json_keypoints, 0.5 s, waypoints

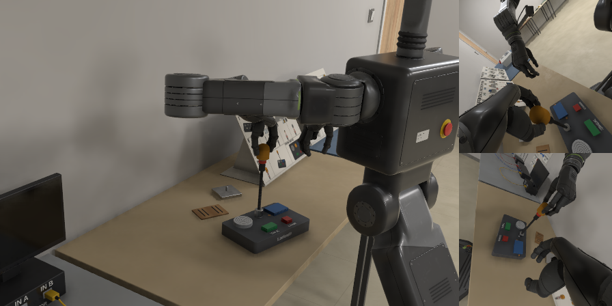R 320 -99 223, 0 0 -100, 39 92 0, 40, tips 15 19 124, 24 74 125, 6 74 126, -10 40 66, -21 39 59. L 351 104 261, 2 -5 -100, -5 100 -5, 32, tips 15 -23 125, 24 -70 126, 6 -70 126, -10 -43 56, -22 -42 51. Base. Camera -694 1148 799, 70 -62 -35, -65 -76 5
{"right": {"points": [320.1, -99.0, 342.9, 308.4, -127.0, 223.0, 332.3, -71.5, 222.9], "thumb": [15.0, 18.8, 124.1], "index": [24.1, 74.2, 125.2], "middle": [5.8, 74.0, 125.5], "ring": [-9.7, 40.4, 65.9], "little": [-21.3, 38.7, 59.5]}, "left": {"points": [348.8, 110.1, 380.9, 349.6, 130.5, 259.8, 352.1, 78.2, 262.3], "thumb": [15.1, -22.7, 124.9], "index": [23.8, -70.4, 125.9], "middle": [6.5, -69.8, 126.0], "ring": [-10.4, -42.7, 55.8], "little": [-22.1, -41.7, 50.5]}, "base": [0.0, 0.0, 0.000]}

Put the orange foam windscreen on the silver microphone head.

{"right": {"points": [319.7, -99.1, 343.0, 308.0, -127.2, 223.0, 331.9, -71.6, 222.9], "thumb": [14.8, 18.1, 124.1], "index": [24.1, 74.3, 125.2], "middle": [5.8, 74.1, 125.5], "ring": [-9.7, 40.4, 65.3], "little": [-20.6, 38.7, 58.9]}, "left": {"points": [346.4, 115.3, 408.3, 346.4, 143.1, 286.8, 350.8, 75.7, 290.2], "thumb": [14.9, -14.3, 123.9], "index": [23.9, -79.5, 124.9], "middle": [6.5, -80.2, 125.1], "ring": [-10.4, -41.7, 59.8], "little": [-22.1, -40.7, 53.5]}, "base": [0.1, 0.0, 0.000]}
